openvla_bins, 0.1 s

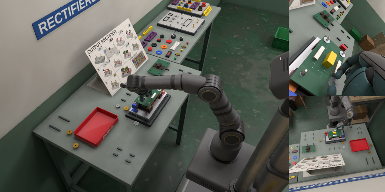R 8 13 1262, -2 71 71, 60 -56 57, 8, tips 15 24 91, 16 52 92, 6 37 54. Base. Camera 1032, 0 -71 -71

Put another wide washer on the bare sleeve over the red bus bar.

129 129 128 128 129 130 0 128 128 128 128 128 128 128 128 128 128 128 128
